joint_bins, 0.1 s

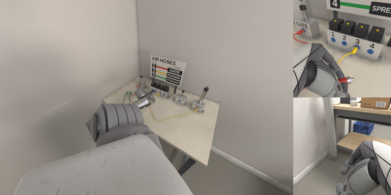R joints -6 31 -21 135 -1 -74 87, 505 -272 910, 37 44 -82, 77 -64 0, 10, tips 17 32 122, 18 70 124, 7 47 80, -11 44 72. L joints -27 36 24 113 21 -58 85, 372 686 864, 53 -17 -83, -20 -98 8, 1, tips 18 -39 122, 19 -62 123, 7 -49 67, -11 -46 60. Torso joints 777. Base. Head 70 41. Camera 80 80 1484, 25 71 -66, 94 -34 0

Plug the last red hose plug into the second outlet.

128 128 128 128 128 128 128 26 128 128 128 128 128 128 128 128 128 128 128 128 134 127 130 125 123 117 137 0 129 126 127 129 130 126 128 128 128 128 128 128 128 128 128 128 128 128
